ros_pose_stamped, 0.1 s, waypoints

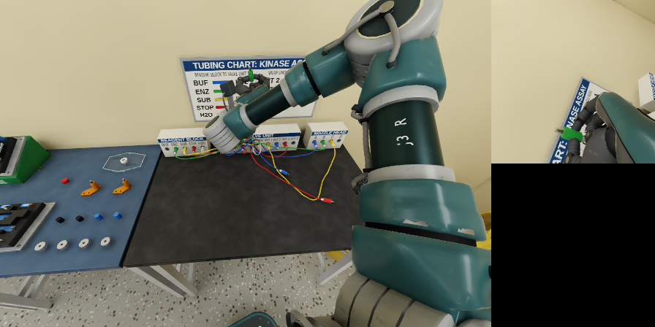R 626 -271 393, 95 -22 22, -22 -98 -2, 0, tips 15 36 105, 18 57 109, 7 45 63, -10 43 56, -22 42 51. Base. Head -24 46. Camera 130 -37 597, 63 -28 -72, -40 -91 0
pose: {position: {x: 0.6262, y: -0.2711, z: 0.3926}, orientation: {x: 0.620, y: -0.078, z: 0.776, w: 0.079}}
gripper: {position: 0.0000}
thumb: {thumb_x: 0.0152, thumb_y: 0.0363, thumb_z: 0.1050}
index: {index_x: 0.0184, index_y: 0.0568, index_z: 0.1086}
middle: {middle_x: 0.0068, middle_y: 0.0449, middle_z: 0.0630}
ring: {ring_x: -0.0099, ring_y: 0.0432, ring_z: 0.0560}
little: {little_x: -0.0219, little_y: 0.0419, little_z: 0.0506}
base: {forward: 0.0000, left: 0.0000, turn_left: 0.000}
head: {pan: -0.416, tilt: 0.803}

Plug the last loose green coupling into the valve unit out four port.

pose: {position: {x: 0.6253, y: -0.2715, z: 0.3790}, orientation: {x: 0.621, y: -0.082, z: 0.776, w: 0.076}}
thumb: {thumb_x: 0.0208, thumb_y: 0.0553, thumb_z: 0.0949}
index: {index_x: 0.0235, index_y: 0.0358, index_z: 0.0933}
middle: {middle_x: 0.0068, middle_y: 0.0450, middle_z: 0.0630}
ring: {ring_x: -0.0101, ring_y: 0.0426, ring_z: 0.0558}
little: {little_x: -0.0215, little_y: 0.0419, little_z: 0.0505}
base: {forward: 0.0004, left: 0.0000, turn_left: 0.000}
head: {pan: -0.431, tilt: 0.803}
